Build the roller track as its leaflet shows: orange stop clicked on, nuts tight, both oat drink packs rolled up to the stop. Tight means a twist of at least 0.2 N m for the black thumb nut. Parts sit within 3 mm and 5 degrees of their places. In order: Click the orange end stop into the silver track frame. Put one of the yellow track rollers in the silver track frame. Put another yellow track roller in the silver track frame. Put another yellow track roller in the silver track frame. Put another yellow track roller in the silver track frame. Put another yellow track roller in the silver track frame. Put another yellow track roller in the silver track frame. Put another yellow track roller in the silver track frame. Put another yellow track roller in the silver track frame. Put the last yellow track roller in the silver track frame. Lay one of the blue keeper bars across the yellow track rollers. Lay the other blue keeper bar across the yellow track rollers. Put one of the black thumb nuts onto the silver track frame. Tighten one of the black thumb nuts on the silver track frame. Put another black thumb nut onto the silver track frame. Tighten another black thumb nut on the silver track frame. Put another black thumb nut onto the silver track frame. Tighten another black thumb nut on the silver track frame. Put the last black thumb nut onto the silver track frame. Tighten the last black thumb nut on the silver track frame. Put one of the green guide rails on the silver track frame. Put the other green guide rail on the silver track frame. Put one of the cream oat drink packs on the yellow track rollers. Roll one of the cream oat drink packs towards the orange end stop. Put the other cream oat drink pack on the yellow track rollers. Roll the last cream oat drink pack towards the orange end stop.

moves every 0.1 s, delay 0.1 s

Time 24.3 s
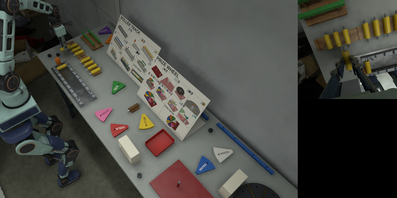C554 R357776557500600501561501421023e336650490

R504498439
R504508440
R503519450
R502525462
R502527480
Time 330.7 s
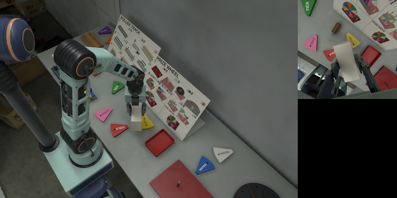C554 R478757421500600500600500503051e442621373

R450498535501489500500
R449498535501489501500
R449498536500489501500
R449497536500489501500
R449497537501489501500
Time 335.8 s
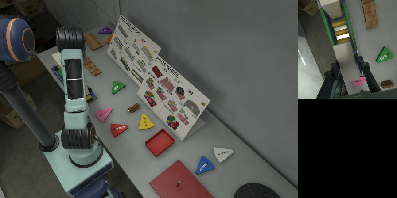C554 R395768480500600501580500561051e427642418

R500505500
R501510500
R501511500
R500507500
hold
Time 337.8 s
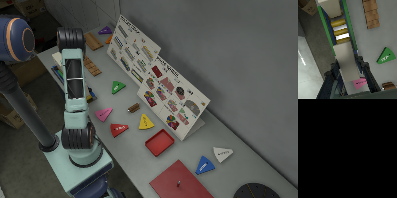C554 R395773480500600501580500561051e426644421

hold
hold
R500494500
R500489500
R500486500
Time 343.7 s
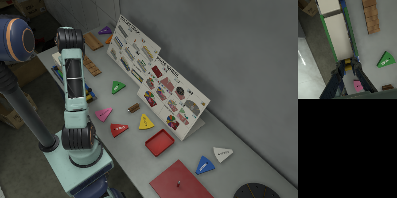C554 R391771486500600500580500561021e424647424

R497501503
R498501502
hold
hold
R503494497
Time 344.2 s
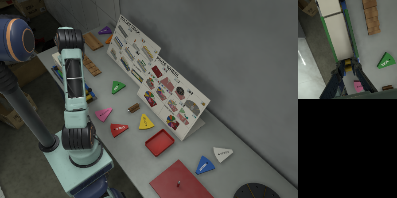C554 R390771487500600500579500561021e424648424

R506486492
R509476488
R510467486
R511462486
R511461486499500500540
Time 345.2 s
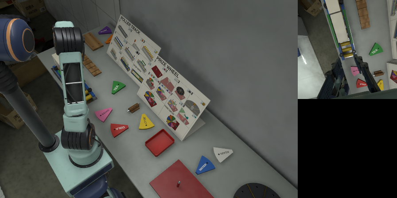C554 R398746477499600500579500561062e429632406

hold
hold
hold
hold
hold
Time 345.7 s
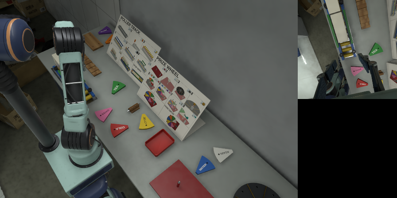C554 R398746477500600501579500561080e429633406

hold
hold
hold
hold
hold
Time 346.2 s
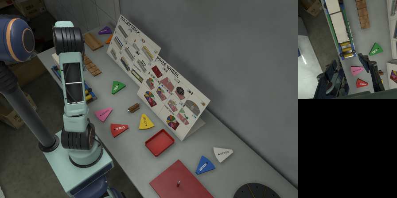C554 R398746477500600501579500561080e429633406

done
